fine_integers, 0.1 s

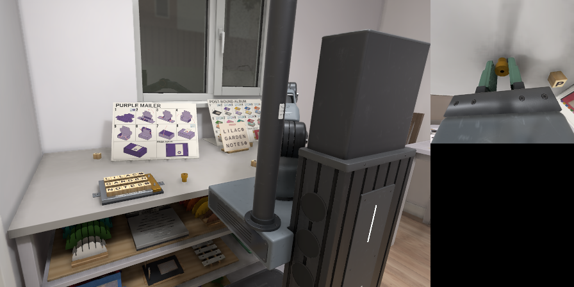R 518 -398 771, 1 1 -100, 94 34 1, 25. Base. Camera -454 525 1119, 85 -47 -26, -48 -88 3
51846,-39850,77096,18083,25663,153,2459,0,0,0

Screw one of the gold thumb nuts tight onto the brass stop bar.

51813,-39761,79724,18076,25663,147,1664,0,1,-3
